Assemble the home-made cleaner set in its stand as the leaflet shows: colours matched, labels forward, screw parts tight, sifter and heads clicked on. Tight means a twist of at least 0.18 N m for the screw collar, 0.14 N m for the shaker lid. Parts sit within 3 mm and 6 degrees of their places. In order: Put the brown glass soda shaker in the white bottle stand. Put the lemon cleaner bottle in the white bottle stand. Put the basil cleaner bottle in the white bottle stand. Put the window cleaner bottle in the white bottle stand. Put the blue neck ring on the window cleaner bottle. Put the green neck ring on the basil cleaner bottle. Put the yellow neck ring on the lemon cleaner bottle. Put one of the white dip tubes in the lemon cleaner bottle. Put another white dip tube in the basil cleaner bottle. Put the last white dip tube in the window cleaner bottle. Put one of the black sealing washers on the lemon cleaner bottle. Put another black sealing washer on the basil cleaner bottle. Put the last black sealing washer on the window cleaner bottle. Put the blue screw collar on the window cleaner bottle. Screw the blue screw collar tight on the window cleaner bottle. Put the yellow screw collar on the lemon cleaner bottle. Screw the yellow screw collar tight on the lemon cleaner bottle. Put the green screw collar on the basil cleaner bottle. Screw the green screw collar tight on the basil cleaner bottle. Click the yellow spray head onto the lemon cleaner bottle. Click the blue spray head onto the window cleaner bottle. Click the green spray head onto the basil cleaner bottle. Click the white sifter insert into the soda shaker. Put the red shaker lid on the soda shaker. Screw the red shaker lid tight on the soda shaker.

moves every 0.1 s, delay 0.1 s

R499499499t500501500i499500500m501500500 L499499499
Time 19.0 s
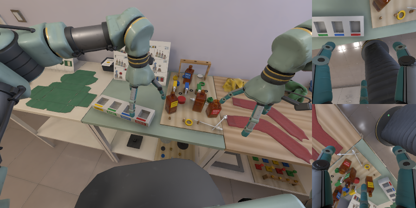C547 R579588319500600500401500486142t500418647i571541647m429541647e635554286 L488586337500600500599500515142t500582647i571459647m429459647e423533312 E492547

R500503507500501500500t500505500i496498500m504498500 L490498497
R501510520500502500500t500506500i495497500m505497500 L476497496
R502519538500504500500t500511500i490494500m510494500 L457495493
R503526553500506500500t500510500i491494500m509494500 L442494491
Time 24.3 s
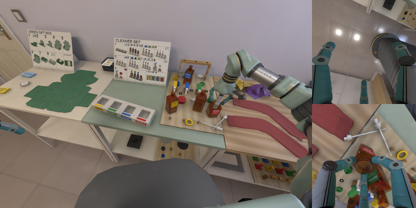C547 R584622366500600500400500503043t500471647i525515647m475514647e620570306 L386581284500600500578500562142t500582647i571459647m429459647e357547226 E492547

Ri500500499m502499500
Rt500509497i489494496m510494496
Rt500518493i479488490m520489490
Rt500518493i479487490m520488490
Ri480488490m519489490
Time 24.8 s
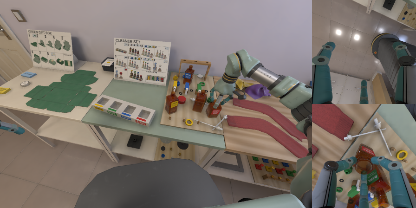C547 R584622366500600500400500503038t500473646i523514647m477513647e620570306 L386581284500600500578500562142t500582647i571459647m429459647e357547226 E492547

Rt500516494
hold
hold
R501483499
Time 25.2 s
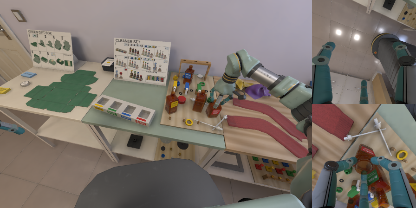C547 R584622366500600500400500503038t500473646i524514646m478513646e620570306 L386581284500600500578500562142t500582647i571459647m429459647e357547226 E492547

R500466499
R500448499
R499438499t500517493i479488490m519488490
R498433499t500519492i477486488m522487488
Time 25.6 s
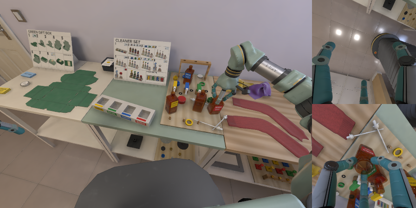C547 R584610366500600500400500503038t500473646i524513647m478513646e620563307 L386581284500600500578500562142t500582647i571459647m429459647e357547225 E492547

R493432499t500521491i474485486m524485486
R480435498500502500500t500522490i473484484m525485485e487455512
R466440497500504500500e481455515
R448450495500506500500e472460521
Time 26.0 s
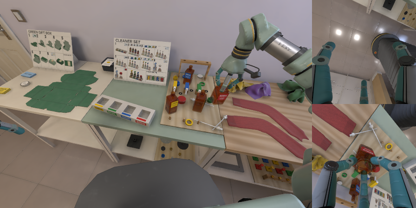C547 R579589366500600500400500505037t500473646i523513646m478513646e617550310 L386580284500600500578500562142t500582647i571459647m429459647e357547226 E492547

R434461495500507500500e464469526
R424471494500508500500e456477530
R419477494500509500500
R418483494500509500500e446486531
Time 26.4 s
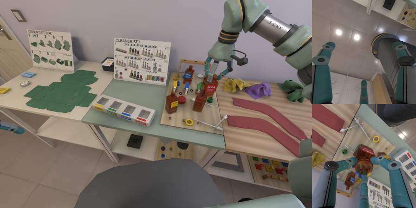C547 R557579365501600500401501513037t500473646i523513646m478513646e605541318 L386580284500600500578500562142t500582647i571459647m429459647e357547226 E492547

R417488494500510501500e442490530
R417495494500510501500
R417502494500510501500
R418510494500509500500
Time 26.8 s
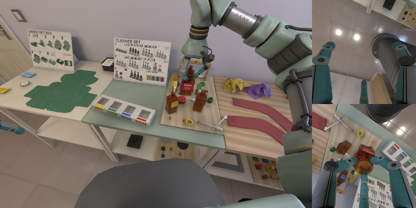C547 R530577363501600500403501524037t500473646i524513646m478513646e587539327 L386581284500600500578500562142t500582647i571459647m429459647e357547225 E492547

R419515494500509500500
R420520494500509501500e432513516
R422524494501509501500e434515511
R429532494501508501500
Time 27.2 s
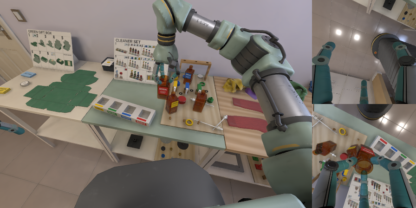C547 R504583361501600500406501534037t500473646i524513646m478513646e566542333 L386581284500600500578500562142t500582647i571459647m429459647e358547225 E492547

R438541494501507501500
R454549496500505501500
R470552497500503501500
R485549498i473486485m524484486
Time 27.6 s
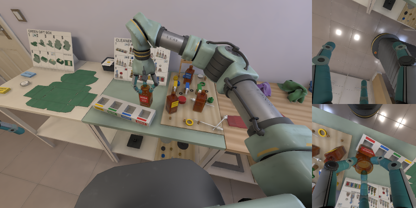C547 R487597360500600500408501540037t500473646i524513646m478513646e551552334 L387581284500600500578500562142t500582647i571459647m429459647e358547226 E492547

R495543498
R500533498
R501523498
R501513498
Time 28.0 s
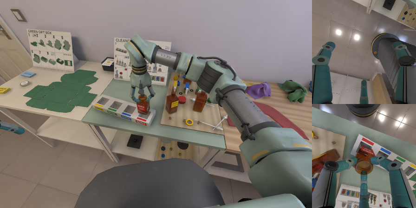C547 R485610360500600500408500540037t500473646i523513646m478513646e550561333 L387581284500600500578500562142t500582647i571459647m429459647e358547225 E492547

R501505499
hold
hold
hold
hold
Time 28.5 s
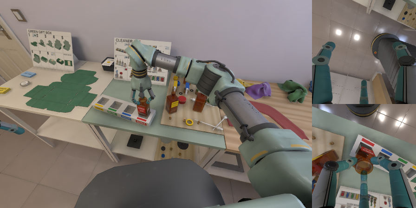C547 R485612360500600500408500540037t500473646i523513646m478513646e550562333 L386581284500600500578500562142t500582647i571459647m429459647e358547225 E492547

hold
R502498499
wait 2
R502499499500501500500
R502501498500502500500
R502503498500504500500
R502505498500504500500
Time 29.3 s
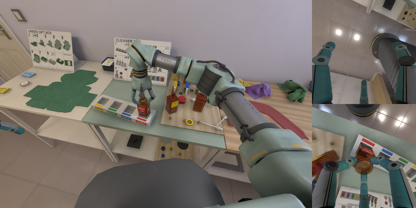C547 R486612360500600500409500542037t500473646i523513646m478513646e550563333 L386581284500600500578500562142t500582647i571459647m429459647e358547226 E492547

R502505498
R502506498500502500500
R502506498
R501506499
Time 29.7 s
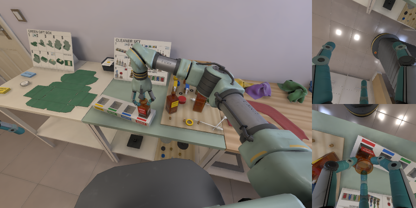C547 R486615360500600500410500544037t500473646i523513646m478513646e551565333 L386581284500600500578500562142t500582647i571459647m429459647e358547226 E492547

R501506499
R501506499
R501506499
R501506499
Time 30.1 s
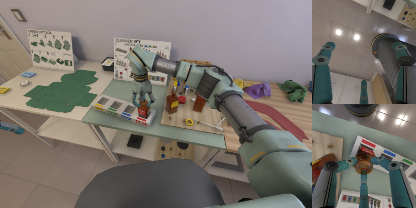C547 R486617360500600500410500544037t500473646i523513646m478513646e551566333 L386581284500600500578500562142t500582647i571459647m429459647e358547226 E492547

R501506499
R501506499
R501506499
R502506499
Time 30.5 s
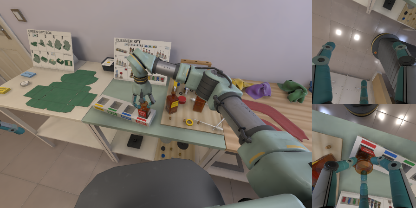C547 R486620360500600500410500544037t500473646i523513646m478513646e551568333 L386581284500600500578500562142t500582647i571459647m429459647e358547226 E492547

R502506499
R502506499
hold
hold
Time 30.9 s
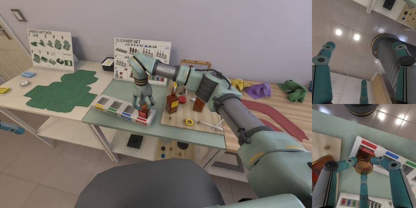C547 R486622360500600500410500544037t500473646i523513646m478513646e551570333 L386581284500600500578500562142t500582647i571459647m429459647e358547226 E492547

R501501498
hold
hold
R501498499
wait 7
Rt500516494i480488490m520488490
Rt500506498i493496497m507496497
Rt500499500i501500500m499500500
Rt500498500i502501500m498501500
Rt500497500i502501500m498501500
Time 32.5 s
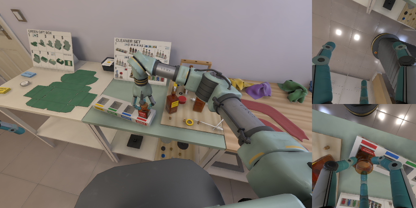C547 R486621360500600500410500544042t500471646i525515646m475514646e551569333 L386581284500600500578500562142t500582647i571459647m429459647e358547226 E492547

Rt500496500i503502500m497502500
Rt500494500i505503500m494504500
Rt500496500m495503500
hold
Rt500499500
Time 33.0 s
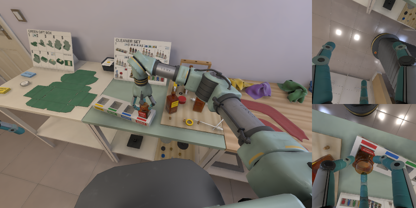C547 R486622360500600500410500544054t500465646i530517647m470517647e551569333 L386581284500600500578500562142t500582647i571459647m429459647e358547226 E492547

R502497499500499500500
R507487500500495500500
R514474503501488500500
R530462509501473500500t500505499i494497499m506497499
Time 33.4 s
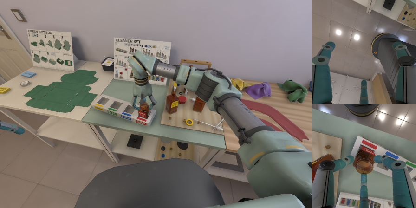C547 R487619360500600500409500540055t500464646i530518647m470517647e552567333 L386581284500600500578500562142t500582647i571459647m429459647e358547226 E492547

R546457514500458500500t500503500i497498500m503498500
R559459519500446500500t500504499i495497499m506497499
R565466520499440500500t500510498i488493496m513493496
R563475519500441500500t500502500i497498500m503499500
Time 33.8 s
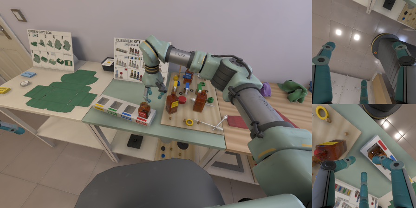C547 R503606366500600501400500491040t500470645i524514645m477514645e565555334 L386581284500600500578500562142t500582647i571459647m429459647e358547226 E492547

R558483518500445500500t500506499i492495498m508495498
R549490515500453500500t500497501i505503502m494503502
R541495513500461500500t500498501
R531497509500470500500m494503502
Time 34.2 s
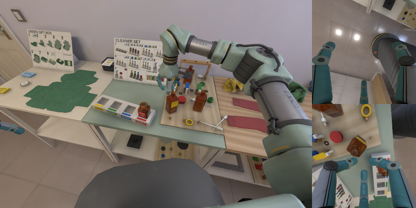C547 R519602371500600500420500440038t500472646i523513646m477513646e577548331 L386581284500600500578500562142t500582647i571459647m429459647e357547225 E492547

R523498506500479500500
R513498503500488500500
R507499501500494500500
hold
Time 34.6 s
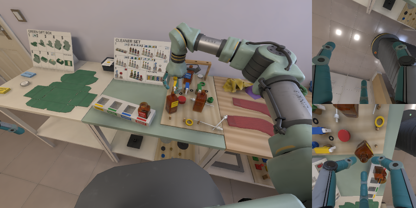C547 R524602373500600500433500426042t500471646i525515646m475514647e581547330 L386581284500600500578500562142t500582647i571459647m429459647e357547225 E492547

hold
hold
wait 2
R501509499500496500500
R500520499500491500500
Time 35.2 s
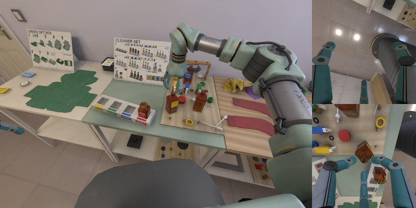C547 R525603373500600500434500425042t500471646i525515646m475514647e581547330 L386581284500600500578500562142t500582647i571459647m429459647e357547225 E492547

R500528499500491500500
R500527499
R501519498
hold
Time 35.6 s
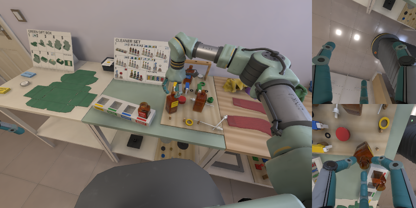C547 R524611373500600500440500420042t500471646i525515646m475514647e581552330 L386581284500600500578500562142t500582647i571459647m429459647e357547225 E492547

hold
hold
hold
Rt500504500i497498500m504498500
hold
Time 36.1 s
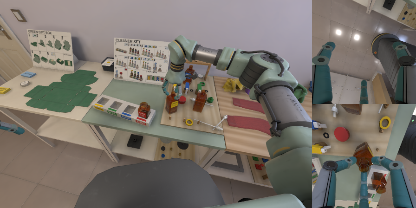C547 R524612373500600500440500420041t500472646i525514646m475514647e581553330 L386581284500600500578500562142t500582647i571459647m429459647e357547225 E492547

Rt500504500i497498500m504498500
Rt500504500i497498500m504498500
R501499499t500504500i497498500m504498500
Rt500504500i497498500m504497500
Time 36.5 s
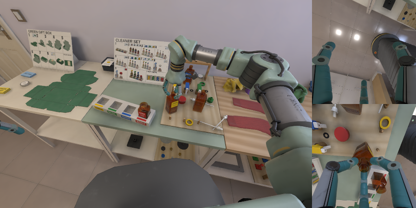C547 R524612373500600500440500420030t500477646i521512646m480511647e581553330 L386581284500600500578500562142t500582647i571459647m429459647e357547225 E492547

Rt500504500i497498500m504497500
Rt500504500i497498500m504497500
Rt500504500i496498500m505498500
Rt500499500m500500499
Rt500502499i497499499m504498498
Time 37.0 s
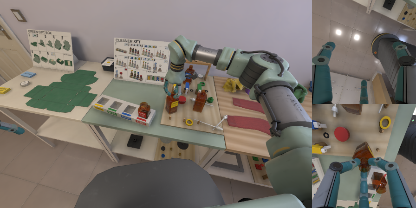C547 R524612373500600500440500420023t500480647i517510647m484509647e581553330 L386581284500600500578500562142t500582647i571459647m429459647e357547225 E492547

Rt500509496i490494495m512493494
Rt500513495i487492493m516491492
hold
Ri487493493
Rt500510495
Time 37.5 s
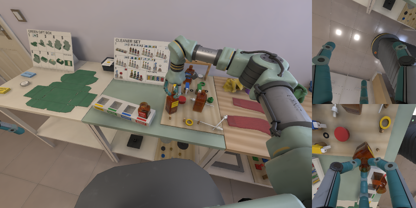C547 R524612373500600500440500420020t500483646i517509646m486508646e581553330 L386581284500600500578500562142t500582647i571459647m429459647e357547225 E492547

R501497500i486492493
R499490505
R495484512
R488487526
R483495537
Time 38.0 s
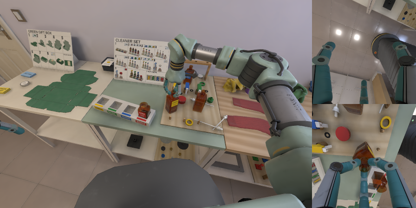C547 R523610375500600500440500420020t500483646i517509646m486508646e577551331 L386581284500600500578500562142t500582647i571459647m429459647e357547225 E492547

R482503540t500512494i485491491m515490491
R485505534t500514493i483490490m517489490
R491503521t500515493i481489489m519488489
hold
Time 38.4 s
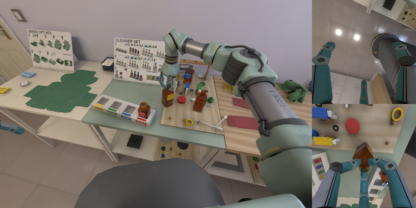C547 R518611387500600499440499420019t500483646i517509646m486508646e563551333 L386581284500600500578500562142t500582647i571459647m429459647e358547225 E492547

Ri481489489m518489489
hold
hold
hold
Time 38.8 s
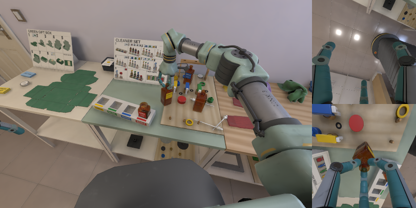C547 R517611389500600500440500420019t500483646i517509646m486508646e562551334 L386580284500600500578500562142t500582647i571459647m429459647e357547225 E492547

hold
R501499499
R500499499
hold
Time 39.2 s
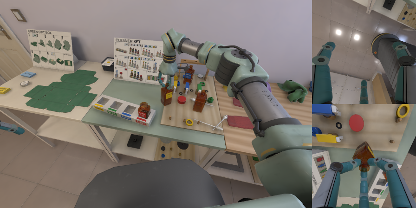C547 R517611389500600500440500420019t500483646i517509646m486508646e562551334 L386581284500600500578500562142t500582647i571459647m429459647e357547225 E492547

hold
hold
hold
R503498497 B500500501
R505498497 B501500502
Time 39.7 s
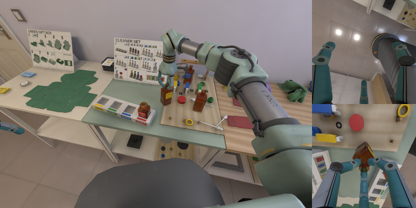C547 R517611389500600500440500420019t500483646i517509646m486508646e561551334 L386581284500600500578500562142t500582647i571459647m429459647e357547225 E492547

R508498495500501500500 B502500504
R510498495 B503500506
R512499494500502500500 B504500508
R515498492500502500500 B505500510
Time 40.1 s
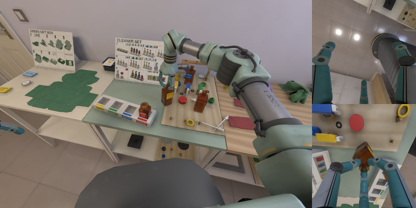C547 R519611388500600500439500420019t500483646i517509646m486508646e564551334 L386581284500600500578500562142t500582647i571459647m429459647e357547225 E492547

R517498490500503500500 B505500511
R520498489500503500500 B506501513
R523498487500504500500 B507501515
R524498486500504500500 B508500516
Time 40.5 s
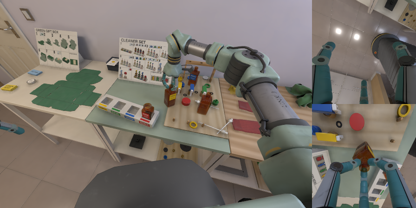C547 R524611386500600500437500422019t500483646i517509646m486508646e571551333 L386580284500600500578500562142t500582647i571459647m429459647e357547225 E492547

R526499485500504500500 B508500517
R529499484499505500500 B508500519
R531498482499505500500 B509501520
R532498480500506500500e534506489 B510501521
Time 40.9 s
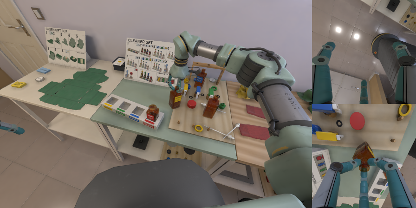C547 R532611381500600500433500425019t500483646i517509646m486508646e582551331 L386581284500600500578500562142t500582647i571459647m429459647e357547225 E492547

R533498479500506500500 B510501522
R534499478500506500500 B511500524
R535498477500506500500 B511500524
R536498476500506500500 B512501524
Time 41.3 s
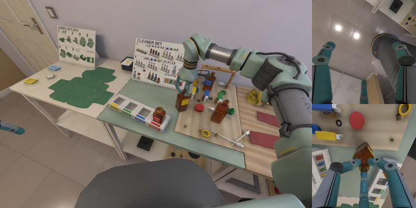C547 R542612375500600500429500430019t500483646i517509646m486508646e594553327 L386581284500600500578500562142t500582647i571459647m429459647e357548225 E492547

R536498475499506500500t500515492i481488488m517488489 B511501525
R535498473499506500500 B512501526
R535498472499506500500 B512500526
R536498470500507500500 B512501526
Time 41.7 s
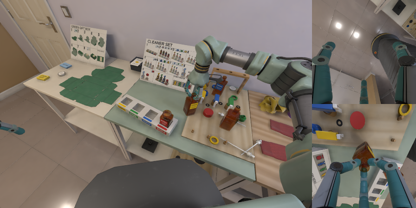C547 R553611368500600500424500435019t500483646i516509646m486507646e606554320 L386581284500600500578500562142t500582647i571459647m429459647e357548225 E492547

R536499470500507500500 B512501526
R535499469500507500500 B512501526
R534498469500507500500 B512500526
R533498470500506500500 B512500526
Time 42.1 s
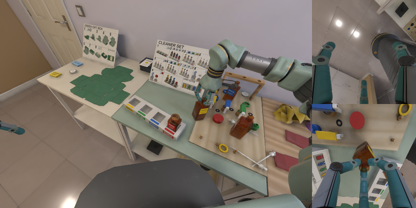C547 R564612359500600500419500441019t500483646i516509646m486507646e617554311 L386581284500600500578500562142t500582647i571459647m429459647e357547225 E492547

R532498469500506500500 B512501525
R531498470499506500500 B512501525
R529498470499506500500 B511501524
R527498470500506500500 B510500523
